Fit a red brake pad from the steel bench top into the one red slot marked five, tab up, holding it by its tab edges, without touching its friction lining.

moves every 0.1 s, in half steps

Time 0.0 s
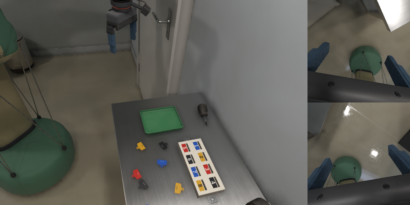C545 R419595267500600500448500415110e300580261 L478602428500600500448500415110e477584548

R498496502 L498498502500500500496
L499500496500506502500e506494487
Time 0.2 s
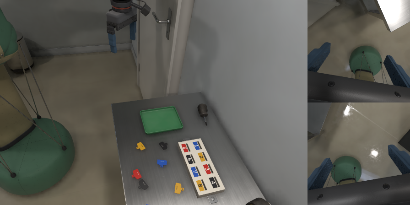C545 R419595267500600500448500415110e300580261 L478602427500600500448500415106e477584548

L499504486503514506493e511482473
L502508469508526509500e520468455
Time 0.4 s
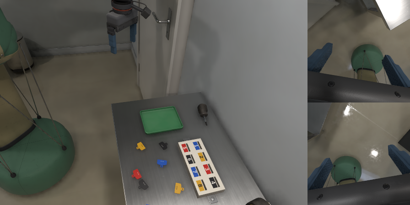C545 R419594267500600500448500415110e300580261 L479603425497600502442500418099e477582547

L505512450511538514490e527460430
L508516433515546515500e533446406
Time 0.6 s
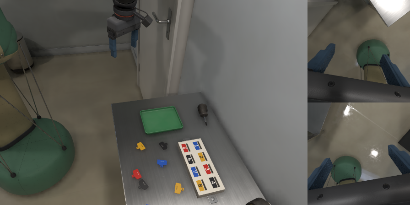C545 R419594267500600500448500415110e300580261 L479604419492599507431500428089e480577541

R498498500e513508502 L509520419517552517491e533432386
Re513502502 L509522409519554515500e529420364
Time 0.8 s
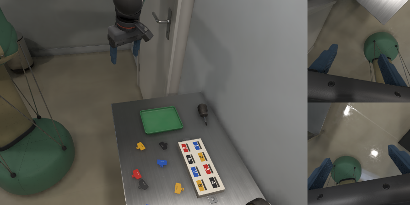C545 R420595267500600500448500415110e300580261 L481607411489598516418500442080e483570531

L510522400521556512490e524410347
L511526396522556510500e513404335
